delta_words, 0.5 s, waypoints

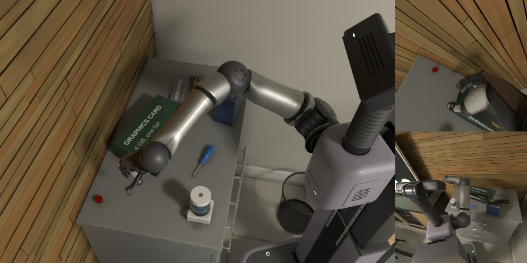R -177 900 586, 1 100 0, -73 1 68, 32, tips 13 17 104, 20 61 105, 5 62 105, -8 34 55. Base. Camera 1048, 0 76 65, 100 -1 0

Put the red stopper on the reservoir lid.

R left 126 down 75 away 8 ccw 39 tipleft 1 open 1t500500500i500500500m500500500r500500500 B500500500
